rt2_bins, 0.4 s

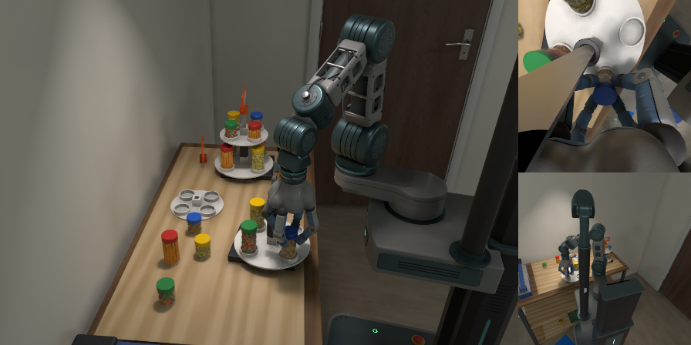R 352 217 112, 0 0 -100, -98 22 0, 34, tips 0 -26 157, 27 0 157, 0 27 157, -26 0 157. Base. Camera 200 1084 806, 22 -83 -51, -96 -26 2

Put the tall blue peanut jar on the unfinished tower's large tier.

0 128 128 129 128 128 128 191 128 115 132 147 128 136 126 148 136 108 128 136 128 128 128
